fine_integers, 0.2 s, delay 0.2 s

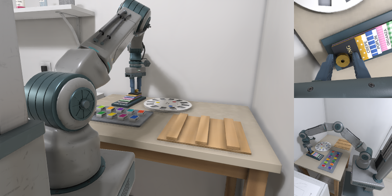R 705 2 52, 0 -1 -100, -86 51 -1, 36. Base. Camera -296 -246 255, 96 18 -23, 19 -98 1
70510,202,5166,15575,-27210,150,3637,0,0,0

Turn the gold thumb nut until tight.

70500,219,5178,21852,-22494,68,3637,5,-1,-5
